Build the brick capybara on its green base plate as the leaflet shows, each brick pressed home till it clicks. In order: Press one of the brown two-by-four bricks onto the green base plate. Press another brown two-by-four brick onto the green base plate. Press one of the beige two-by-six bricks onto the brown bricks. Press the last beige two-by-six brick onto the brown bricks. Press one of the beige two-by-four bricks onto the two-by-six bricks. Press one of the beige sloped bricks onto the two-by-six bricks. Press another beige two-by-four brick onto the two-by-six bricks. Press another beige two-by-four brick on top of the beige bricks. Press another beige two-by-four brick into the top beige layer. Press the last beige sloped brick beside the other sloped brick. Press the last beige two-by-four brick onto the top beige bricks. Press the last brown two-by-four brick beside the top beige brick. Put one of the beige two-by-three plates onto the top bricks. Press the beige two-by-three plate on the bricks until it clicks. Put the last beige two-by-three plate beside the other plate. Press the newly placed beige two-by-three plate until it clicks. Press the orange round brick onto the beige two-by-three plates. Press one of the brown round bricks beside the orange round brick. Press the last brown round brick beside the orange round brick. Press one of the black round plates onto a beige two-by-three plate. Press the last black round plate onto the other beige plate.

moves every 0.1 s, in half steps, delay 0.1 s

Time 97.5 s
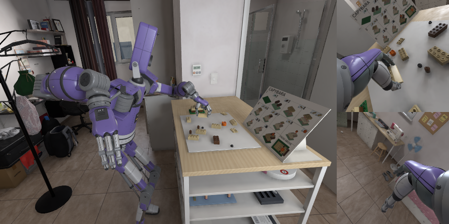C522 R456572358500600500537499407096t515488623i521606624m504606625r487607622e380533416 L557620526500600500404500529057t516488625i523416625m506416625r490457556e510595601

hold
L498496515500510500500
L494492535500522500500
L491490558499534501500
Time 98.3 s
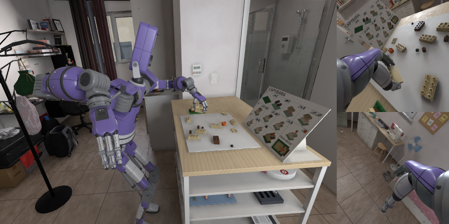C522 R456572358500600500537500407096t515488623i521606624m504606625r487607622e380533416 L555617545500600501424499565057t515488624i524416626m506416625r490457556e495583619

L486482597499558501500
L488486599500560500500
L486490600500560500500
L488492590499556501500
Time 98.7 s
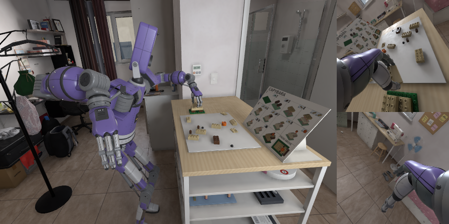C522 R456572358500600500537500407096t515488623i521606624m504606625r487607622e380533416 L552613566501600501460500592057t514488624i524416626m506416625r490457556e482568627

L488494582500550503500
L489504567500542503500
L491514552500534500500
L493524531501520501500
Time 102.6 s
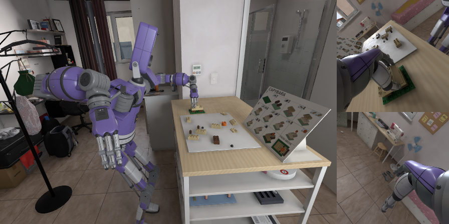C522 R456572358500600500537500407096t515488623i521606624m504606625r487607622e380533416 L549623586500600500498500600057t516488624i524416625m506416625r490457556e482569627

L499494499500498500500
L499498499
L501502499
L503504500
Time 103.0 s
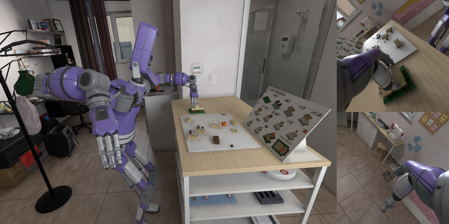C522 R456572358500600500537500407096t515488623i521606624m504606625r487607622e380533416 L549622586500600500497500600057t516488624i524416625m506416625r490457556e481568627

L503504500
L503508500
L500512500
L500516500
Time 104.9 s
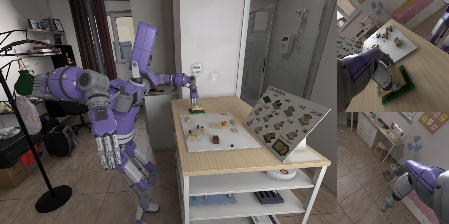C522 R456573358500600500537500407096t515488623i521606624m504606625r487607622e380533416 L549624585501600500497500600057t516489624i524417625m507417624r490457556e482569627

hold
hold
L499510501t501476496i499511499m499511498
L499502501t499500500i500501500m500501500
L501502501t500501500i500499500m500499500
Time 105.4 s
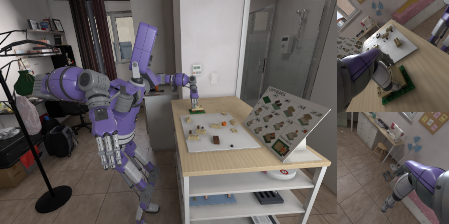C522 R456572358500600500537500407096t515488623i521606624m504606625r487607622e380533416 L549624585500600500497500600058t515489624i524416625m506417625r490457556e482569627

Lt500501500i500499500m500499500
L499500501t500501500i500498500m500498500
L499496501t500501500i500497500m500498500
L500480500t500509500i500492500m500491500r500501504
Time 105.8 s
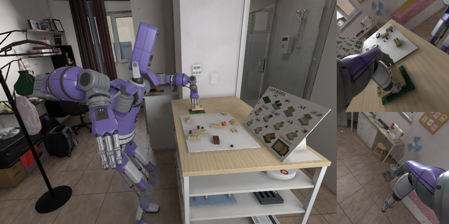C522 R456572358500600500537500407096t515488623i521606624m504606625r487607622e380533416 L549624586500600500497500600063t515492624i524414625m506414625r490457556e482569627

L500464500t500510500i500490500m500489500r500502506
L500460500t500507500i500494500m500493500r500503507
L500464500t500501500i500499500m500499500r500501505
L500480500r500500504
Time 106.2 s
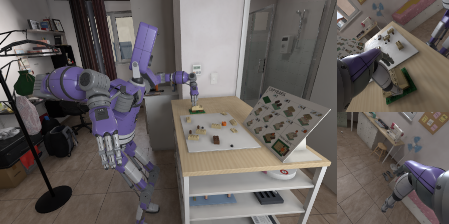C522 R456572358500600500537499407096t515488623i521606624m504606625r487607622e380533416 L550616586500600500497500600081t515501624i524405625m507405625r490460563e482568627

hold
L500500500
hold
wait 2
Le500492503
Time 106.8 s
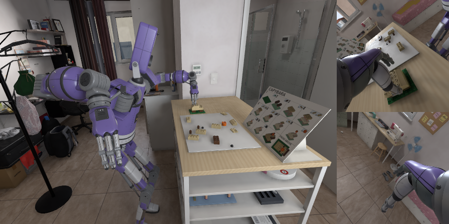C522 R456572358500600500537500407096t515488623i521606624m504606625r487607622e380533416 L549615586500600500497500600079t515500624i524406625m507406625r490459566e482568627

hold
hold
hold
Le500496503
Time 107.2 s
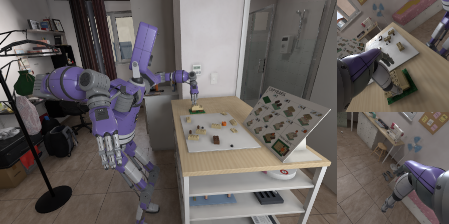C522 R456572358500600500537500407096t515488623i521606624m504606625r487607622e380533416 L549615586500600500497500600079t515500624i524406625m507406625r490459566e482567627

L500500500
Le500496503
hold
Le499496501
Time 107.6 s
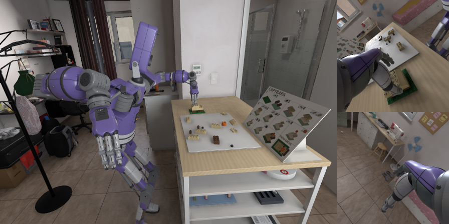C522 R456572358500600500537500407096t515488623i521606624m504606625r487607622e380533416 L549615586500600500497500600079t515500624i524406625m507406625r490459566e482566627

hold
Le500498503
Le500500503
Le500498503
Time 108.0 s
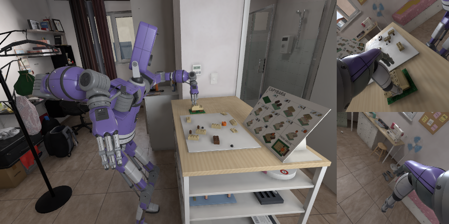C522 R456572358500600500537500407096t515488623i521606624m504606625r487607622e380532416 L549615586500600500497500600079t515500624i524406625m507406625r490459566e482566627

Le500498503
Le500498503
Le500498503
Le500498503
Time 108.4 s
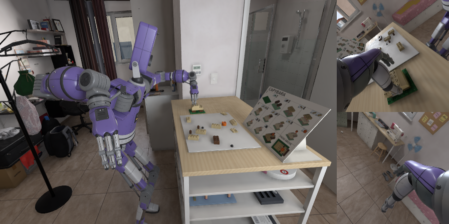C522 R456572358500600500537500407096t515488623i521606624m504606625r487607622e380533416 L549615586500600500497500600079t515500624i524406625m507406625r490459566e482565627

Le500498503
Le500500503
Le499500501
Le500500503
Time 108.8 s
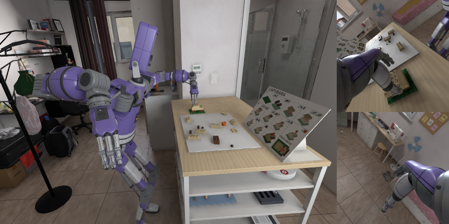C522 R456572358500600500537500407096t515488623i521606624m504606625r487607622e380533416 L549615586500600500497500600079t515500624i524406625m507406625r490459566e482565627

Le499498501
Le500498503
Le500498503
hold
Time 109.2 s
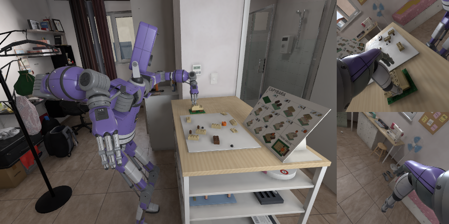C522 R456572358500600500537499407096t515488623i521606624m504606625r487607622e380533416 L549615586500600500497500600079t515500624i524406625m507406625r490459566e482565627

hold
L498486491
L494474479
L485478451500502500500
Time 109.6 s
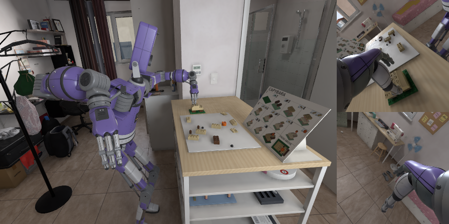C522 R456572358500600500537500407096t515488623i521606624m504606625r487607622e380533416 L549613584500600500497500600079t515500624i524406625m507406625r490459566e482564627

L476490427
L470502405500502500500
L466510393
L465516391499502499500
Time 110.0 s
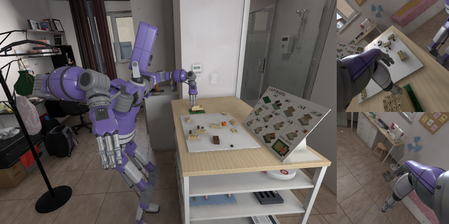C522 R456572358500600499537500407096t515488623i521606624m504606625r487607622e380533416 L544612567500600501498499600079t515500624i524406625m507406625r490459566e482564627

L465518391499504499500
L468520404
L475522420499502501500
L481528438
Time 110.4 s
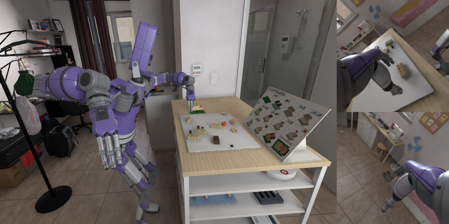C522 R456572358500600499537500407096t515488623i521606624m504606625r487607622e380533416 L536616546500600501500499600079t515500624i524406625m507406625r490459566e489567624

L486532456e523504490
L490530474e513502493
L496522490
L497512497
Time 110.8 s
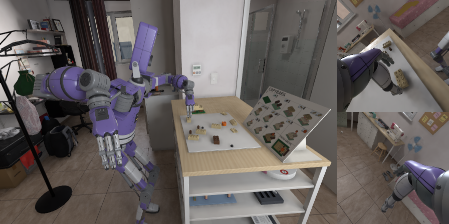C522 R456572358500600500537500407096t515488623i521606624m504606625r487607622e380533416 L534622537500600500500500600079t515500624i524406625m507406625r490459566e494569621

L500504500
hold
hold
L501514501
L501526501
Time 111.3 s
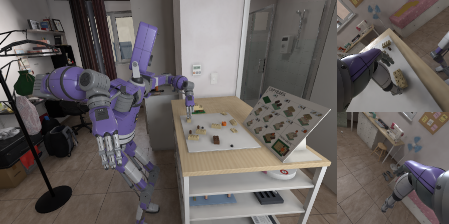C522 R456572358500600500537500407096t515488623i521606624m504606625r487607622e380533416 L534623537500600500500500600079t515500624i524406625m507406625r490459566e495569621

L499532501
L499530501
L500524503
L500516503500502500500
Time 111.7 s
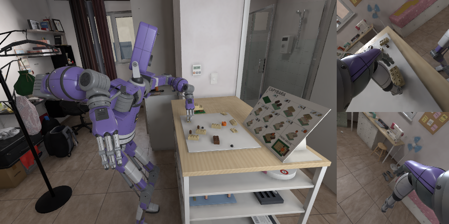C522 R456572358500600500537500407096t515488623i521606624m504606625r487607622e380533416 L533630537500600500501500600079t515500624i524406625m507406625r490459566e495571621

L500508500
hold
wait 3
Lt500493500i499505500m500506500
hold
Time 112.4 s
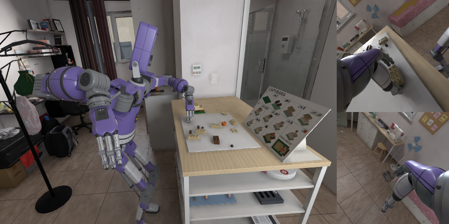C522 R456572358500600500537500407096t515488623i521606624m504606625r487607622e380533416 L534631537500600500501500600079t515500624i524406625m507406625r490459566e495572621

Lt500493500i500505500m500506500
Lt500494500i500505500m500505500
Lt500494500i500505500m500505500
Lt500495500i500505500m500505500
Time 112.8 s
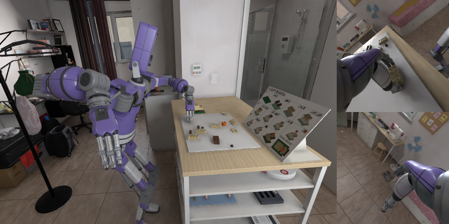C522 R456572358500600500537500407096t515488623i521606624m504606625r487607622e380533416 L534631537500600500501500600064t515492624i524412625m506413625r490459566e495572621

Lt500500501i500501500m500500501
Lt501484499i500507500m500506499r500500499
Lt502467494i499515499m499514497r500500497
Lt503455488i498522498m499521495
L500490500t503457488i498522497r500500497
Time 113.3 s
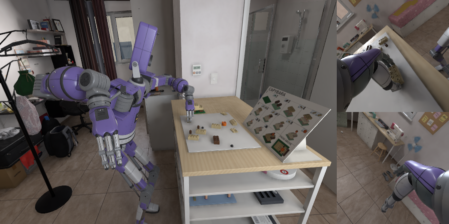C522 R456572358500600500537500407096t515488623i521606624m504606625r487607622e380533416 L534631537500600500501500600058t515489624i524415625m506415625r490459564e495572621

L500472500t503457487i498524496m500523494r500500497
L504452507
L513436520r500500497
L529438546500498500500
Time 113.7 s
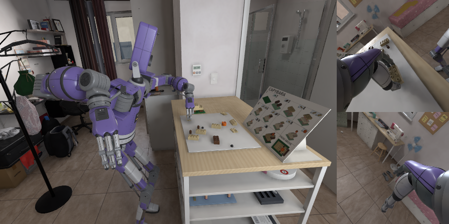C522 R456572358500600500537500407096t515488623i521606624m504606625r487607622e380533416 L534625538500600500501500600057t515488625i523416625m506416625r490459561e494570621

L549454574t504457487r500499497
L561468593500498500500
L564476599500498500500
L565480600r500499499
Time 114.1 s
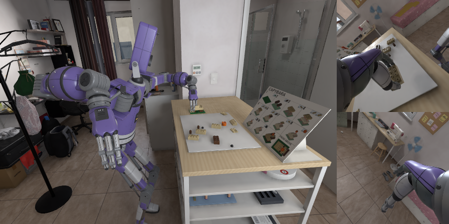C522 R456572358500600500537500407096t515488623i521606624m504606625r487607622e380533416 L543615552500600500500500600057t515488625i523416625m507416625r490458557e490567624

L563486597501498501500
L559490590503496500500
L555494583e523496490
L545502570
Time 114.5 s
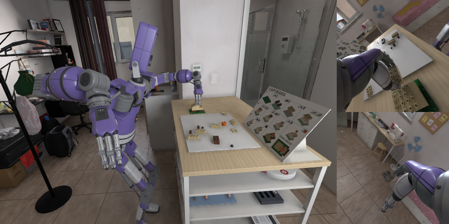C522 R456572358500600500537500407096t515488623i521606624m504606625r487607622e380533416 L557611573500600499498501600057t515488625i523416625m507416625r490458556e492567623

L535512552
L523522533503498500500
L512524516
L505518506
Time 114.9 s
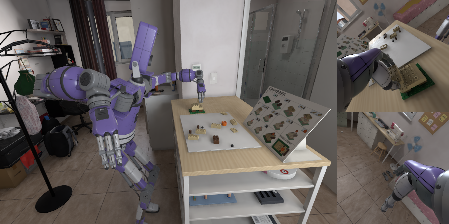C522 R456572358500600500537500407096t515488623i521606624m504606625r487607622e380533416 L565613585500600500497500600057t515488625i523416625m507416625r490458556e496567621

L501508501
hold
hold
hold
hold
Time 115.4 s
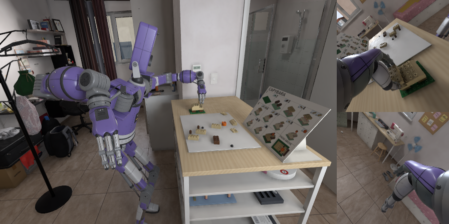C522 R456572358500600500537500407096t515488623i521606624m504606625r487607622e380533416 L565615586500600501497499600057t515488625i523416625m507416625r490458556e496568620

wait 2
L504502502
L507508505
L506516503
L501520501
L497520500
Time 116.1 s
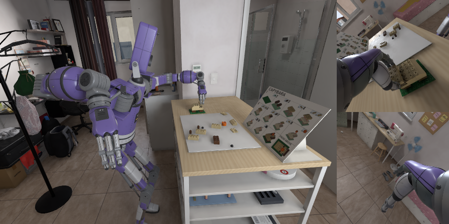C522 R456572358500600500537500407096t515488623i521606624m504606625r487607622e380533416 L566617587500600500497500600057t515488625i523416625m507416625r490458556e497568620

L493516498
L494510500
L499506501t505457487m499522495r500499499
L500508500
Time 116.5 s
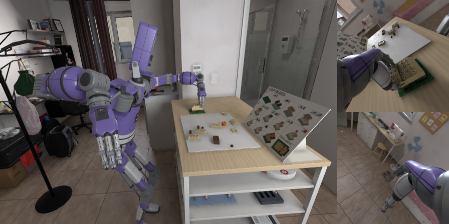C522 R456572358500600500537500407096t515488623i521606624m504606625r487607622e380533416 L565621586500600501497499600057t515488625i523416625m507416625r490458556e496569620

L500512500
L500516500
L500520500
L500520500
